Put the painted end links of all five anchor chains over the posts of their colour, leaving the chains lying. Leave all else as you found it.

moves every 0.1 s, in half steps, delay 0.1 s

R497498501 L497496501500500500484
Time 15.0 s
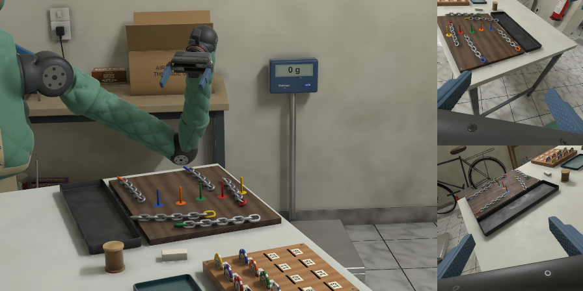C517 R352611641592539496493507400110e206671648 L465611758473548416405500531110e454690866

L496496494
L495496481500498500469
L491494459498494499500
L488492436498490499478
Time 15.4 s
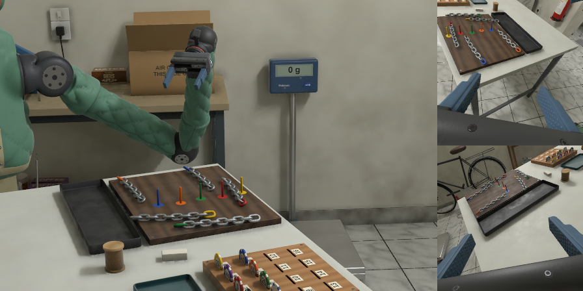C517 R352611641592539496493507400110e206671648 L464611753474547416404500529079e456688866

L485490416497486501500
L483490400496484500485
L485490392496484500500
L483488389496484500485
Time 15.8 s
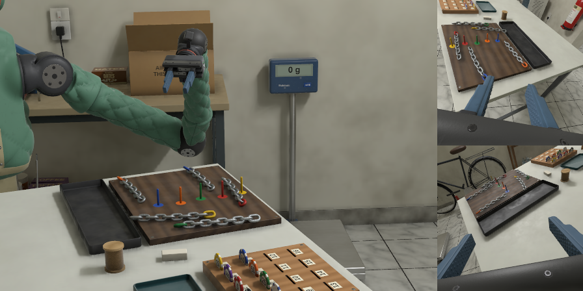C517 R352611641592539496493507400110e206671648 L462610734482546413402500520048e462681863

L484488394496482500500
L482488397496482500500e550424464
L485490407496486500500
L486490414496488498500
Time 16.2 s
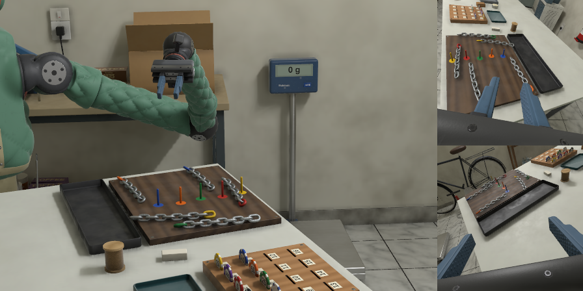C517 R352611641592539496493507400110e206671648 L459608709494544410400500507033e475661856

L489490428496488498500e533448457
L492492451496490500500e520470463
L494494474
L494496489
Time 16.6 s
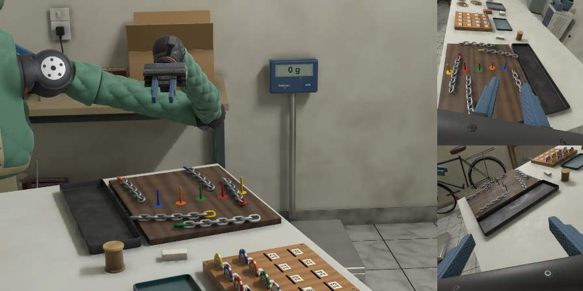C517 R352611641592539496493507400110e206671648 L457607698499543409400500501033e480654850

hold
hold
L497496501
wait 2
L497494503
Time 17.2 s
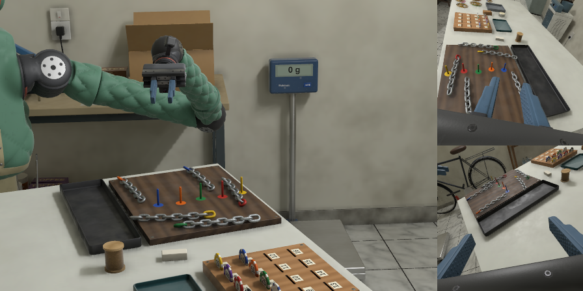C517 R351611641592539496493507400110e206671648 L457607696499542409400500501033e480654848

hold
hold
hold
L492504494500496500500
L486514488503492499500
